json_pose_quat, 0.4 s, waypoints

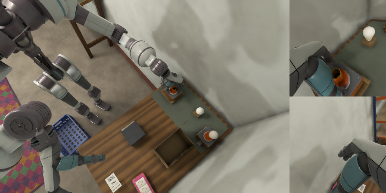R 661 -307 539, 76 19 -62, 7 -97 -21, 119, tips 21 -14 152, 30 130 154, 6 130 155. L 734 330 76, 12 -16 -98, -76 -65 1, 38, tips 21 -17 153, 22 -98 154, 9 -55 91. Base. Camera 779 -163 1083, -18 31 -93, 87 50 0
{"right": {"position": [0.661, -0.307, 0.539], "rotation": [0.111, -0.899, 0.011, -0.424], "gripper": 0.119, "thumb": [0.021, -0.014, 0.152], "index": [0.030, 0.130, 0.154], "middle": [0.006, 0.130, 0.155]}, "left": {"position": [0.734, 0.330, 0.076], "rotation": [0.048, 0.905, -0.413, 0.091], "gripper": 0.038, "thumb": [0.021, -0.017, 0.153], "index": [0.022, -0.098, 0.154], "middle": [0.009, -0.055, 0.091]}, "base": [0.000, 0.000, 0.000]}

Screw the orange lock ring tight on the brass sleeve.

{"right": {"position": [0.661, -0.308, 0.539]}, "left": {"position": [0.730, 0.329, 0.074], "rotation": [-0.003, 0.977, -0.007, 0.215], "thumb": [0.021, -0.018, 0.153], "index": [0.021, -0.098, 0.154], "middle": [0.009, -0.055, 0.092]}}
